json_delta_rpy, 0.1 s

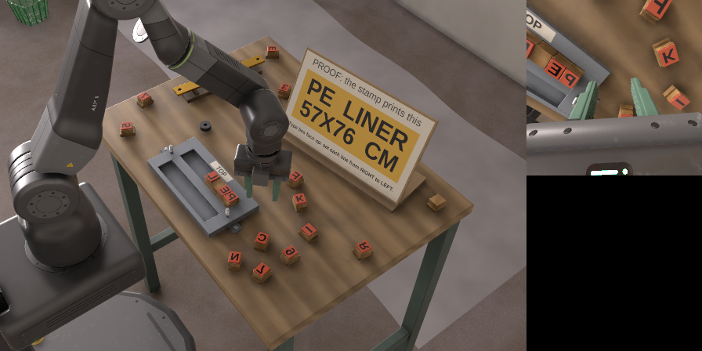R 438 -165 64, 0 4 -100, 71 -70 -3, 44. Base. Camera -72 -870 1114, 39 53 -75, 81 -59 0

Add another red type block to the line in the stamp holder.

{"arm": {"position": {"x": 7.6, "y": -22.2, "z": -0.1}, "rotation": {"roll": -0.3, "pitch": 0.1, "yaw": -7.9}}}
